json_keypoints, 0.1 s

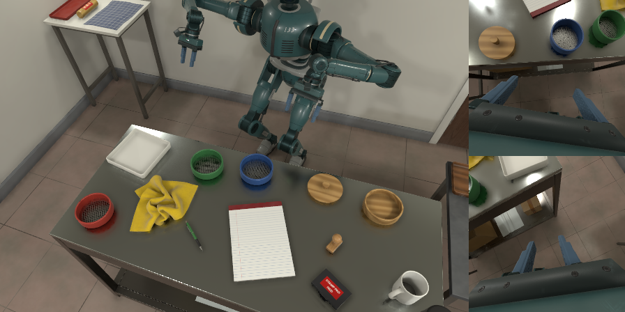R 429 -307 203, 46 1 -89, 4 -100 1, 45. L 427 311 200, 46 0 -89, 0 -100 0, 110. Base. Camera 1351 730 1162, -48 -41 -78, -60 80 -5
{"right": {"points": [373.9, -308.9, 309.0, 427.9, -274.8, 202.3, 430.6, -340.1, 202.8]}, "left": {"points": [372.1, 311.0, 306.4, 426.8, 246.1, 199.5, 426.8, 376.1, 199.6]}, "base": [0.0, 0.0, 0.000]}

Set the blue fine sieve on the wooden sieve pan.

{"right": {"points": [373.1, -311.2, 308.7, 428.9, -278.3, 202.6, 428.8, -343.6, 202.4]}, "left": {"points": [372.2, 311.1, 306.3, 426.8, 246.2, 199.3, 426.8, 376.2, 199.5]}}
